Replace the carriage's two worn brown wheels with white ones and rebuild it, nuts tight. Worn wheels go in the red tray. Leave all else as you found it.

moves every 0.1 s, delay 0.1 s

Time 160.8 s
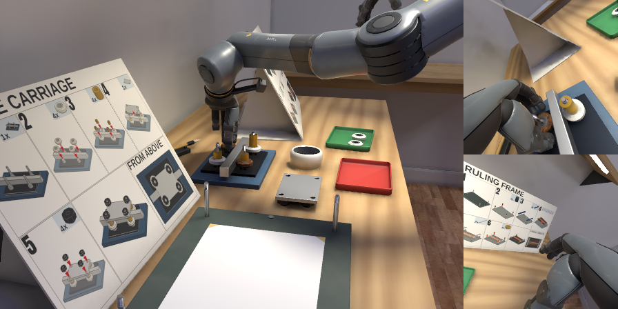C519 R608522591500600500427500568096t517487622i529606623m506607625r482607621e705512596 L504581518500600500496500400040t517481623i526424624m506424624r487460566e566519437

Lt500497500i500504500m500504500
Lt500498501i500504501m500504501r500500501
Li500504500
Lt500501500i500502500m500501500
Lt500497499m500501499r500500499
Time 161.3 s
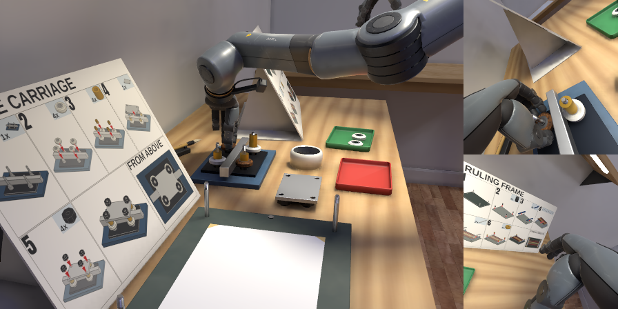C519 R608522591500600500427500568096t517487622i529606623m506607625r482607621e705512596 L504581518500600500496500400031t517477624i526429625m506429625r487460567e566519437

Lt500492498i500503499m500503499r500500497
Lt501488498i500504499m500504499
L500499500t501490498r500500497
L500491500t501489498i500506499m500506498r500500497
L500481500r500500497
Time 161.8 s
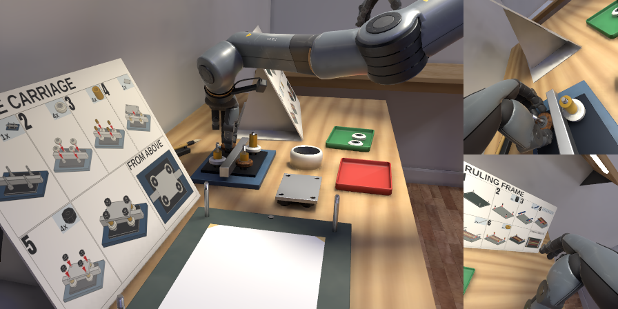C519 R608522591500600500427500568096t517487622i529606623m506607625r482607621e705512596 L503580518500600500496500400029t517475623i526429624m506429624r487460563e566518436

L500471500r500500497
L503466499500498500500r500500497e496486485
L518473491500489500500e505489463
L534485482500479500500r500499497e517493445
L544494477500475500500e525494443
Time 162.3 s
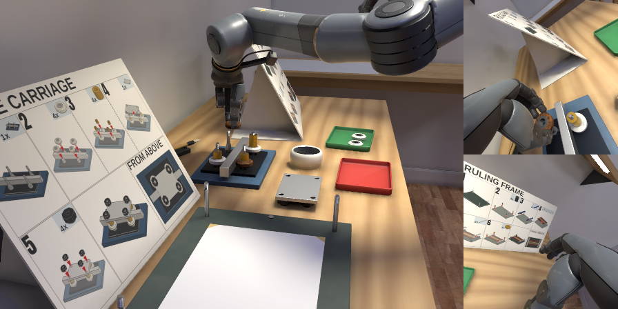C519 R608522592501600500427501568096t517487622i529606623m506607625r482607621e705512596 L510567513500600499512499401029t517475623i526430624m506429624r487459559e568513420

L547498477500474500500e528494449
L548501478501474499500r500499499e531498456
L547502479501475499500e533504464
L546502479500475500500e536511470
L547502478500474500500
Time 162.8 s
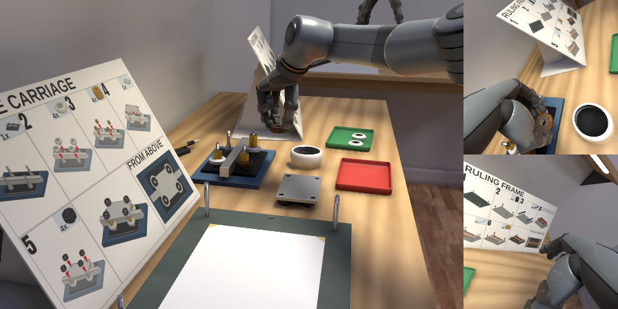C519 R608522591500600500427501568096t517487622i529606623m506607625r482607621e705512596 L535566501500600500557500418029t517475623i526430624m506429624r487458557e585514397

L547502477500474500500
L543502478499475500500
L532501483499481500500
L520501489499488500500
L514502492499491499500
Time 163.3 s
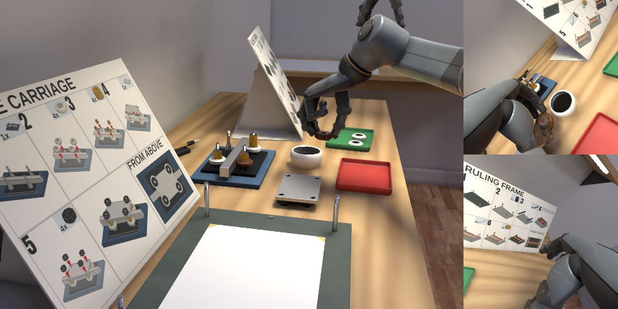C519 R608522591500600500427500568096t517487622i529606623m506607625r482607621e705512596 L555566490499600500584501446029t517475623i526430624m506429624r487458557e603521390

L513502493500492499500
L514500494500492500500e520512501
L515500495500492500500e545536515
L516501495500492500500e571553532
L516501494500492500500e582550546
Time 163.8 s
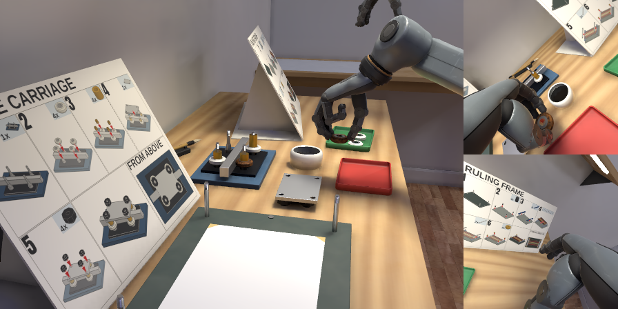C519 R608522591500600500427500568096t517487622i529606623m506607625r482607621e705512596 L562567487500600501592500460029t517475623i526430624m506429624r487458557e624536396

L515502494499492500500e578534551
L515503494499492500500e569518549
L515503493499492500500e561506545
L514502493499491501500e555497542
L518509491500487501500e543487519
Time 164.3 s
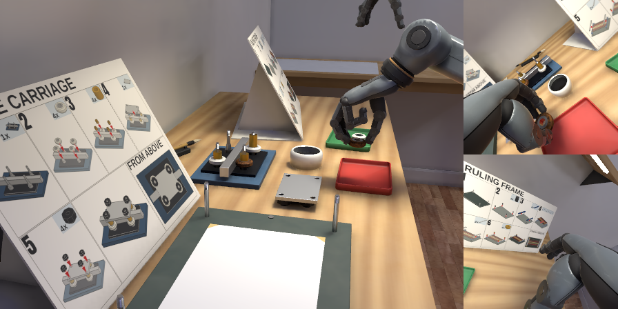C519 R608522591500600500427500568096t517487622i529606623m506607625r482607621e705512596 L570568482500600500597500476029t517475623i526430624m506429624r487458557e661544421

L525520487500482500500e528480488
L523525488500481500500e513483478
L514526493500484500500e502492485
L506519497500490499500e497498494
L501508499e497500498
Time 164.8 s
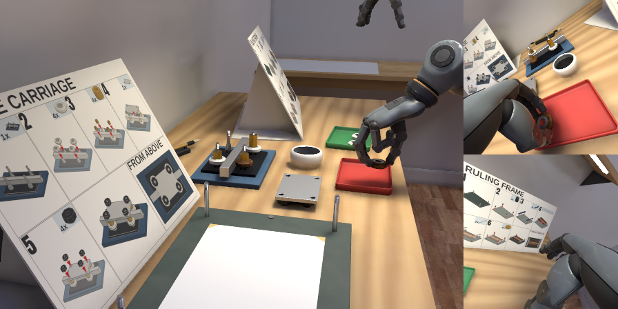C519 R608522591500600500427500568096t517487622i529606623m506607625r482607621e705512596 L579579478500600500600500504029t517475623i526430624m506429624r487458557e668538416

L500501501
hold
hold
L498505500e494502496
L494512502e485505491
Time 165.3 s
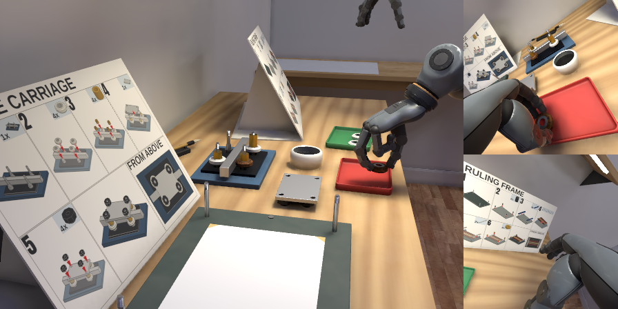C519 R608522591500600500427500568096t517487622i529606623m506607625r482607621e705512596 L579580478500600500600500505029t517475623i526430624m506429624r487458557e668538415

L494517502e480504487
L497519500e481501485
L500514499e487500488
L501506499e494500494
hold
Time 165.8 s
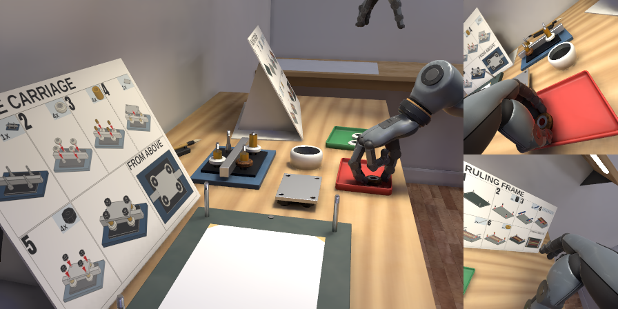C519 R608522591500600500427500568096t517487622i529606623m506607625r482607621e705512596 L577588478500600500600500505029t517475623i526430624m506429624r487458557e659539409

hold
L499500500
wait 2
Lt502489497m500505499r500499500
hold
L500500500
hold
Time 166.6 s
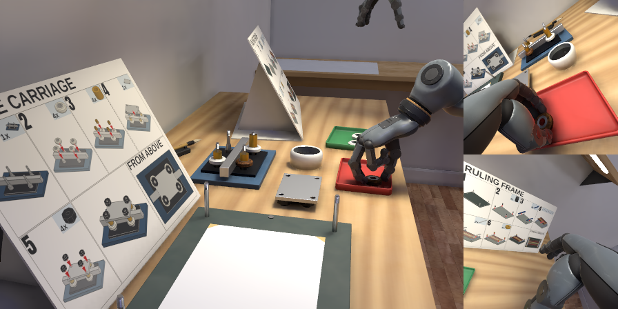C519 R608522591500600500427500568096t517487622i529606623m506607625r482607621e705512596 L577587478500600500600500505029t517475623i526430624m506429624r486457557e658540409

hold
hold
L500502500t501493498i500503499m500504499
L501503500500499500500t500498500i500501500m500501500
Lt500501500i500499500m500499500
Lt500501500i500499500m500498500
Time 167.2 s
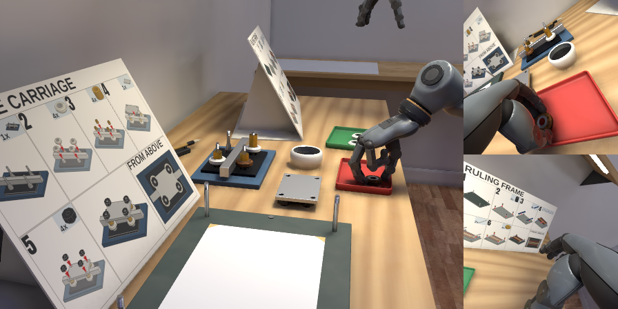C519 R608522591500600500427500568096t517487622i529606623m506607625r482607621e705512596 L577588478500600500600500506030t517476623i526429624m506429624r486457557e659540409

Lt500502500i500498500m500498500
L500500499t500503500i500497500m500497500
L500491499t500509500i501492500m500493500r500501502
L500481502500502500500t500511500i501491500r500501505
L503474515500510500500t500508500i500495500r500501505
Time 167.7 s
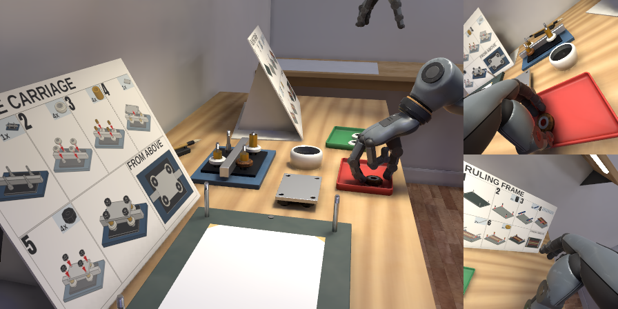C519 R608522591500600500427500568096t517487622i529606623m506607625r482607621e705512596 L577585478500600500600500506042t517482623i526423624m506423624r486457558e659539409

L505473528500520500500t500503500r500501505
L506481539500524500500r500501505
L507491546500525500500r500501504e467515508
L508497548500525500500r500501503e465516512
L508499548500525500500e466515516
